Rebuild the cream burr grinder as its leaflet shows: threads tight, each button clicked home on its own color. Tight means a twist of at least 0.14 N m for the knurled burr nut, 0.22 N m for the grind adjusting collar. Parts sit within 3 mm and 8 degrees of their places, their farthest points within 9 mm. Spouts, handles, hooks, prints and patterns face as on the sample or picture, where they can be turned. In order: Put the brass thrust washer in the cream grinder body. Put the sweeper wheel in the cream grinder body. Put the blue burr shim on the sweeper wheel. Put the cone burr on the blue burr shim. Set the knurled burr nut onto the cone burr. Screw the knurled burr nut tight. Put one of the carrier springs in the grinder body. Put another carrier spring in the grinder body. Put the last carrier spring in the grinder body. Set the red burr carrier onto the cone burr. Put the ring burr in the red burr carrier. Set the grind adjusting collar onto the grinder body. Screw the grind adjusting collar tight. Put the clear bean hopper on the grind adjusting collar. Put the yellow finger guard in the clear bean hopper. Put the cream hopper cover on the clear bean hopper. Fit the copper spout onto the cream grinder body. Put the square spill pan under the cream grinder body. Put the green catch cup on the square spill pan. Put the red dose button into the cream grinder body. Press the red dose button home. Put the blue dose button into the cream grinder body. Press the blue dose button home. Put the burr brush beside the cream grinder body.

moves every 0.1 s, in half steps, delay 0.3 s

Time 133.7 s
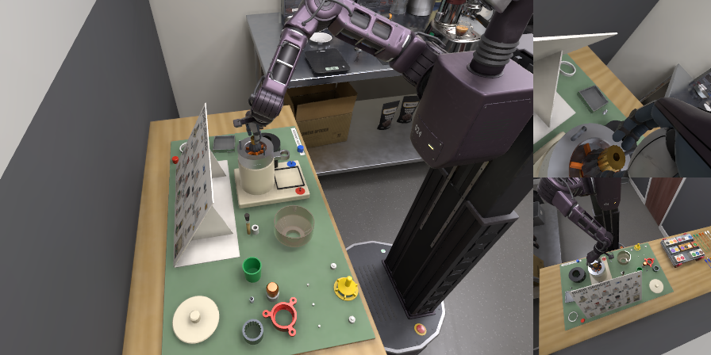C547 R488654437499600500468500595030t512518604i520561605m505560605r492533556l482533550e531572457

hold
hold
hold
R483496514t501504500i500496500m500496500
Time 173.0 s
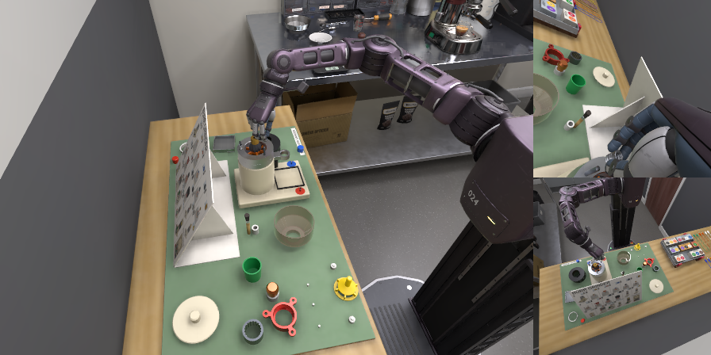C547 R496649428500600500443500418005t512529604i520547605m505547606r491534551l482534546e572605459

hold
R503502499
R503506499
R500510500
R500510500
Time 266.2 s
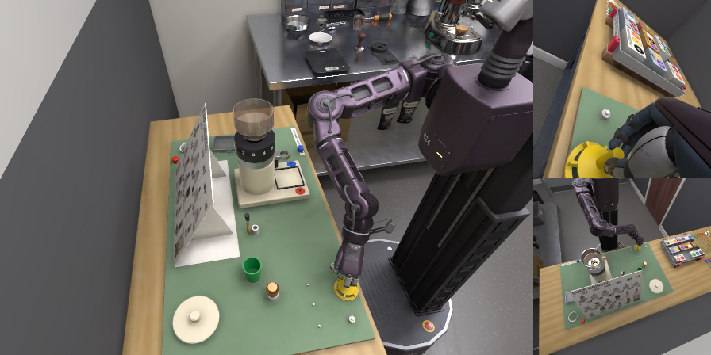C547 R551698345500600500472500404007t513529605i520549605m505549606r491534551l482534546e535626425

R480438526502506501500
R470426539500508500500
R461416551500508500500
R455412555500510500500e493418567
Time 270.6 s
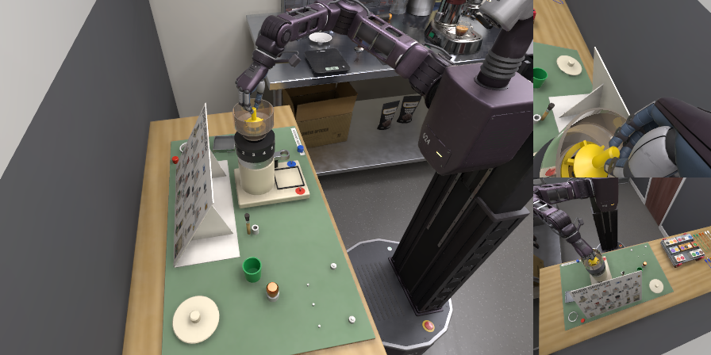C547 R488631437498600501428499431006t513530605i520551605m505546605r492535550l482534545e554593498

R503512499
R503510499
R503510499
R503510499
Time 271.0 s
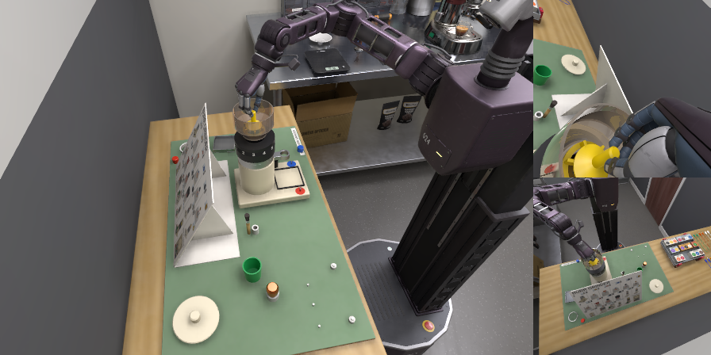C547 R488633438497600502429499429006t513530605i520551605m505546605r492535550l482534545e554594498

Re502496501
hold
Rt501507498i500495499
R501504498t501508498i499494499r500500499
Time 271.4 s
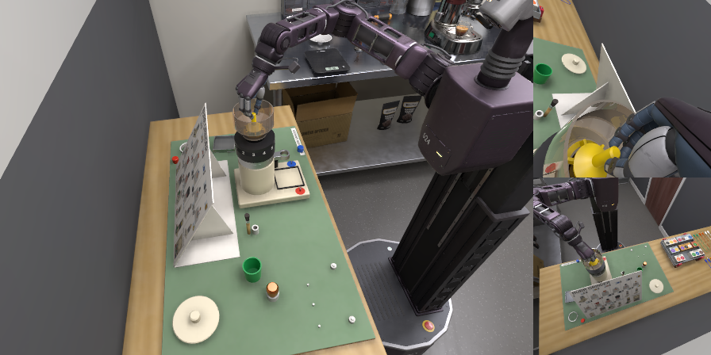C547 R488635438497600502429499429006t513530605i520551605m505546605r492535550l482534545e554594498

R501500498i499493498r500501499l500501499
Rm500497499
Rr500501499
Ri499494498
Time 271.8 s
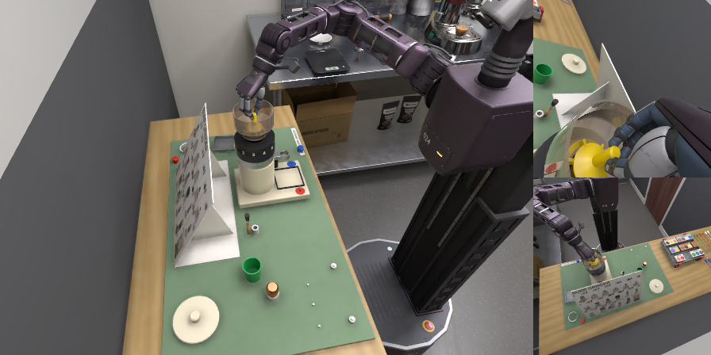C547 R488635438497600502429499429005t513530605i520551606m505546605r492535549l482534545e554594498

hold
R501498498
hold
hold
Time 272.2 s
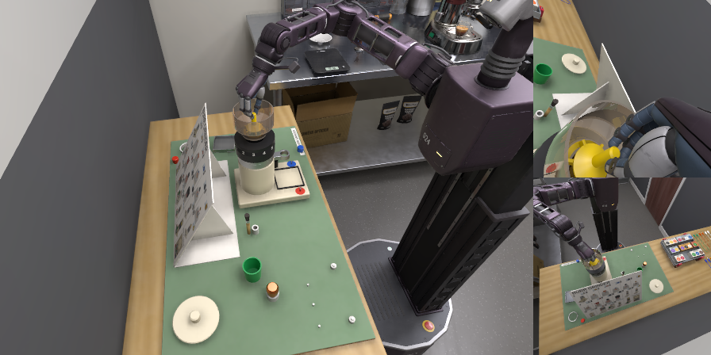C547 R488635438497600502429499429005t513530605i521550606m505544605r492536549l482535544e554594498

R503500497
Rt501505499i499496499m500499500
R503502499t500501500i500499500m500499500
R501504498t500498500i500502500m500502500
Rt500496500i500504500m500504500
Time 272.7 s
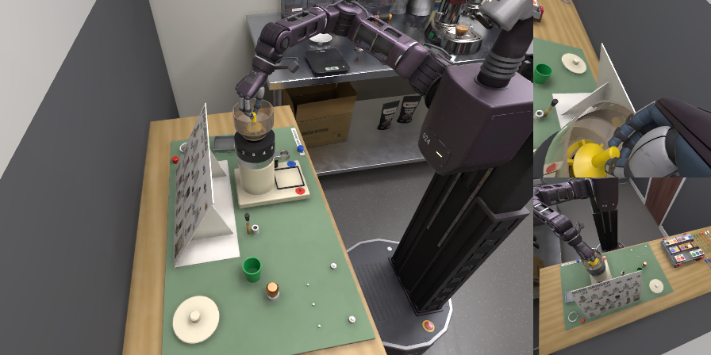C547 R488635438497600502429499429005t512530605i521550606m505544605r492536549l482535544e554594498

Rt500494500i500507500m500510500r500500501l500500501
Rt500494500m500510501r500498503l500498502
Rt500497500i499501500r500499503l500499502
hold
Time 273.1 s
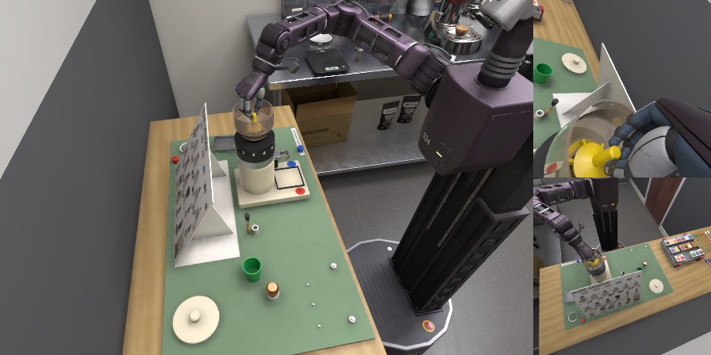C547 R488635438497600502429499429010t512527605i521553606m505547605r492536549l482535544e554594498

Rr500500502l500500501
Rl500500501
Rr500500502l500500501
Rr500500502l500500501
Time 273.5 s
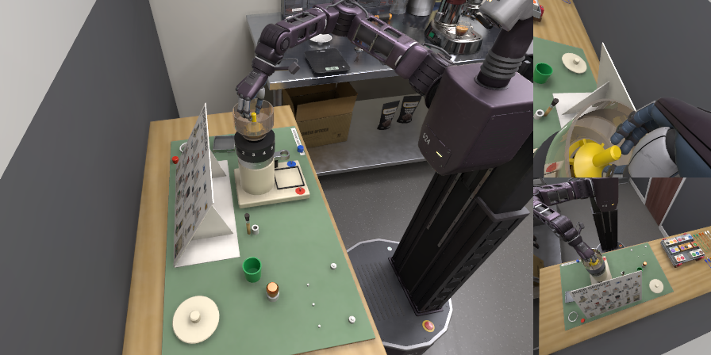C547 R488635438497600502429499429020t512523605i520556606m505555606r492535552l482533547e554594498

Rl500500501
R503498499l500500501
R503492499r500499501l501499502
R503480497
R503468497l501500501
R503460497
R503460499
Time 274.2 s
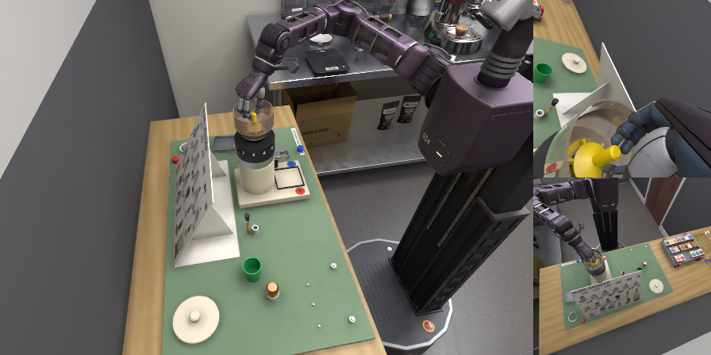C547 R488634438497600502429499429020t512523605i520556606m505555606r492534555l482533549e554594498

R503472499
hold
hold
hold
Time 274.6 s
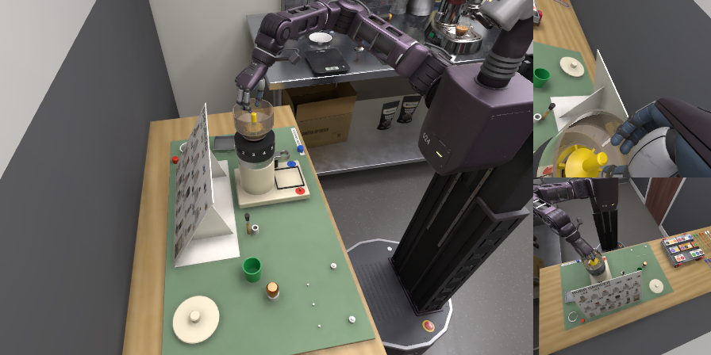C547 R488627438497600502429499429020t512523605i520556606m505555606r492534555l482533550e554591497

R502480496t500493500i500507500m501507500
R502464496
R503468497
hold
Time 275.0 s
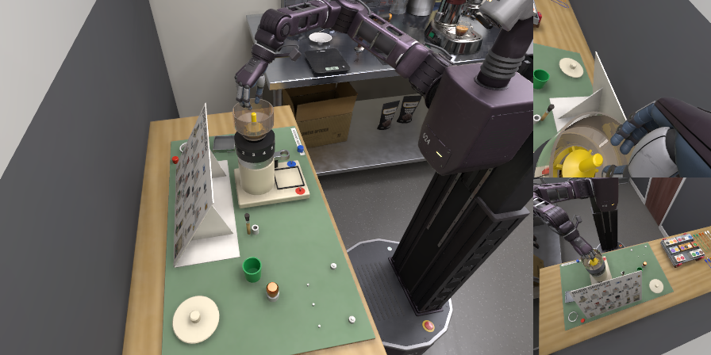C547 R488626438497600502429499429020t512523605i520556606m505556606r492534555l482533550e554591497

hold
hold
hold
B501503503
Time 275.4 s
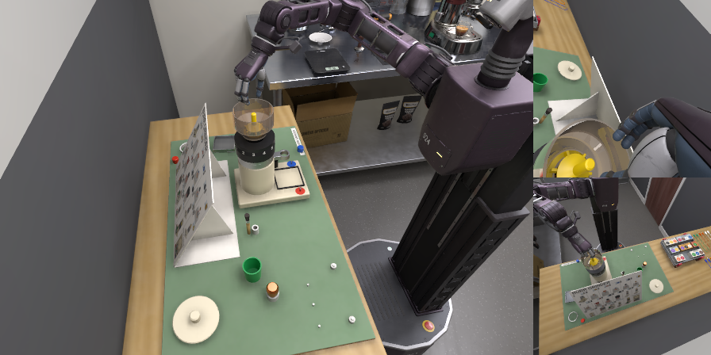C547 R488622438497600502429499429034t512516605i520563606m506562606r492534555l482533550e554590497

B504511512
B508524525
B512537538
B516548549
B518555557
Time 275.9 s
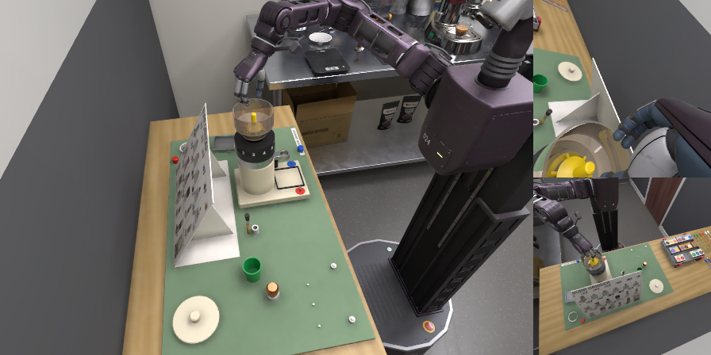C547 R488622433497600501431499428034t512516605i520563606m506562606r492534555l482533550e551590489

B519560563
B519563565
B519563565
B518558560
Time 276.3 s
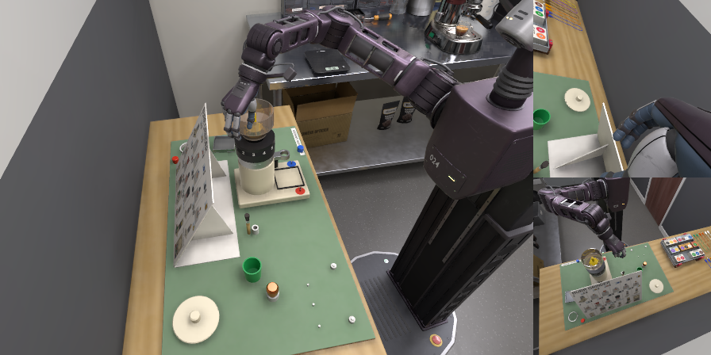C547 R483622388497600502442499418034t512516605i520563606m506562606r492534555l482533550e537589452

B516551553
B514543545
B510531533
B507519521
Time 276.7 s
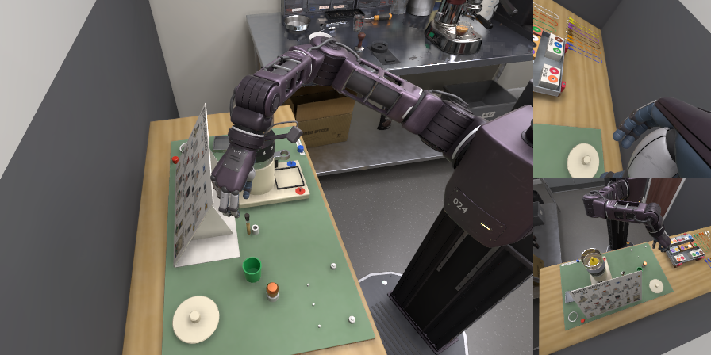C547 R488622334497600501458500409034t512516605i520563606m506562606r492534555l482533550e529590409

hold
hold
hold
hold
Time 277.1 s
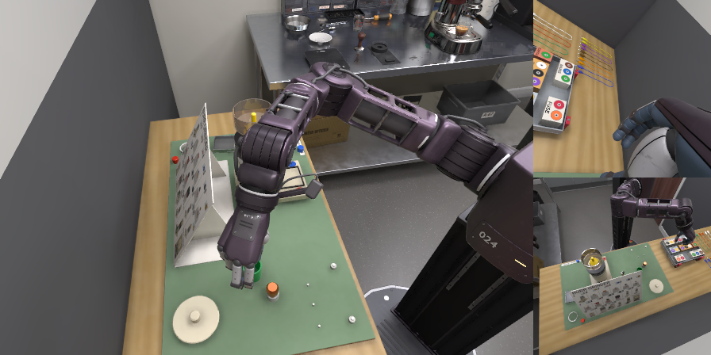C547 R494622310496600501466500406034t512516605i520563606m506562606r492534555l482533550e528590392

hold
R505498493
R503504499e501508503
R501520503e501522503
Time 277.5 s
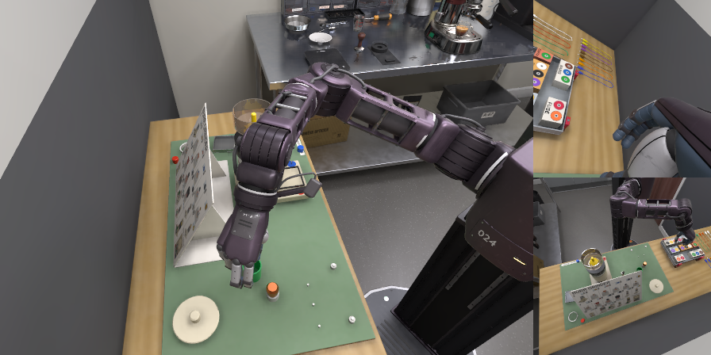C547 R493622312497600500466499406034t512516605i520563606m506562606r492534555l482533550e528590393

R502538501e499540502
R503550499e499548502
R503556499e498552504
R503550499e500548504
